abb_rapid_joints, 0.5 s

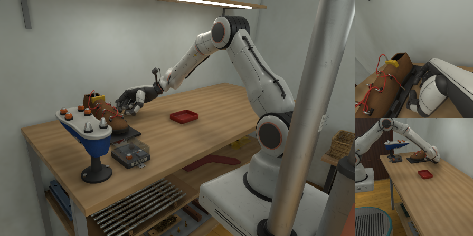R joints 4 41 87 57 64 -71, 727 191 36, -25 71 -66, 95 31 -2, 6, tips 24 47 155, 25 87 157, 9 62 104, -14 58 93, -30 56 84. Torso joints 390. Base. Camera -253 597 445, 75 -55 -37, -58 -82 4
MoveAbsJ [4.4,41.0,87.3,56.8,63.7,-71.1], vmax, fine, tool0;
g_MoveTo 5.9;
Set_thumb [24.4,47.3,155.0];
Set_index [25.4,87.4,156.8];
Set_middle [8.5,61.6,104.0];
Set_ring [-14.2,57.8,93.0];
Set_little [-30.3,55.6,84.4];
Set_torso [389.6];
Set_base [0.0,0.0,0.0];

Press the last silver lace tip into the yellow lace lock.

MoveAbsJ [4.9,41.5,88.1,58.2,64.8,-71.0], vmax, fine, tool0;
g_MoveTo 5.4;
Set_thumb [24.5,47.4,155.0];
Set_index [25.5,87.2,156.7];
Set_middle [8.7,61.8,105.1];
Set_ring [-14.2,57.4,93.4];
Set_little [-30.4,55.9,84.0];
